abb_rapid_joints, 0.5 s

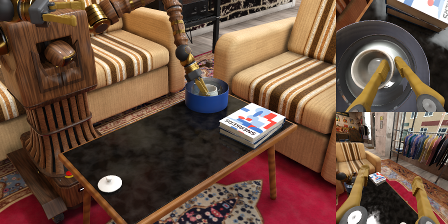R joints 147 48 61 126 28 17 109, 455 -38 948, 64 76 -7, 75 -65 -14, 100. L joints 142 62 -7 109 33 23 124, 447 517 487, 55 16 -82, 59 -77 24, 14. Torso joints 18. Camera 1381 -459 1189, -67 54 -51, 64 77 -2
T_ROB_R: MoveAbsJ [146.6,47.7,60.6,125.9,27.9,16.6,109.1], vmax, fine, tool0;
T_ROB_R: g_MoveTo 100.0;
T_ROB_L: MoveAbsJ [141.9,62.0,-7.3,108.8,33.4,22.7,124.1], vmax, fine, tool0;
T_ROB_L: g_MoveTo 13.9;
Set_torso [17.8];

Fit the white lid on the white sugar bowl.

T_ROB_L: MoveAbsJ [148.4,58.3,-13.0,110.7,36.7,20.5,123.5], vmax, fine, tool0;
T_ROB_L: g_MoveTo 13.0;
